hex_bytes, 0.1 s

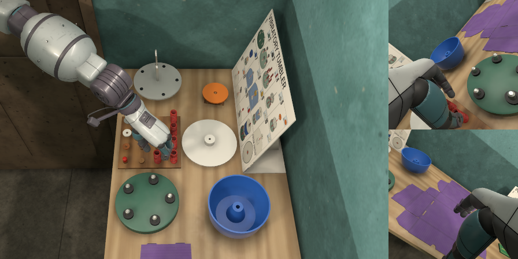R -202 891 94, 0 100 -1, 100 0 8, 119, tips 21 -14 152, 30 130 154, 6 130 154. L -78 1005 588, 6 100 3, -88 4 46, 22, tips 21 -29 153, 22 -87 155, 9 -54 93. Base. Camera 1098, 3 83 55, 100 -3 0

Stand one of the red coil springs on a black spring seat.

8008008008008008000008008008008008008008008008007D48138027EE8138ADD6B8008008007FD814801800800800800800800
